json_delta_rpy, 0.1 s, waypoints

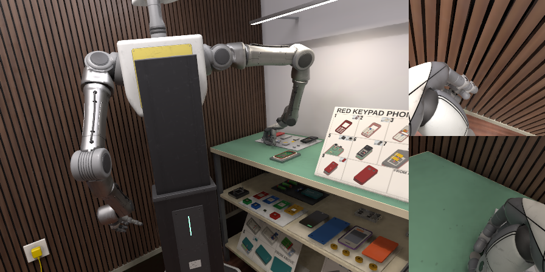R 327 -574 853, -6 24 -97, 93 36 3, 2, tips 17 37 122, 19 63 123, 7 47 78, -11 43 69. L 169 249 623, 36 -66 -66, -63 -69 36, 104, tips 9 10 133, 25 -112 135, 6 -113 135, -11 -113 131. Base. Camera -1014 68 1319, 95 -18 -25, -22 -97 -11

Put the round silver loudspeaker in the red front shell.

{"right": {"position": {"x": -1.0, "y": 0.9, "z": 6.4}, "rotation": {"roll": 0.5, "pitch": 0.4, "yaw": -0.5}, "grip": 0.01, "thumb": {"thumb_x": 0.0, "thumb_y": 2.9, "thumb_z": -0.8}, "index": {"index_x": 0.1, "index_y": -1.9, "index_z": -0.8}, "middle": {"middle_x": 0.0, "middle_y": 0.0, "middle_z": -4.2}, "ring": {"ring_x": 0.0, "ring_y": 1.0, "ring_z": -3.0}}, "left": {"position": {"x": -0.2, "y": 0.2, "z": 0.0}, "middle": {"middle_x": 0.0, "middle_y": 0.1, "middle_z": 0.0}}, "base": {"forward": 0.1, "left": 0.2, "turn_left": 0.0}}
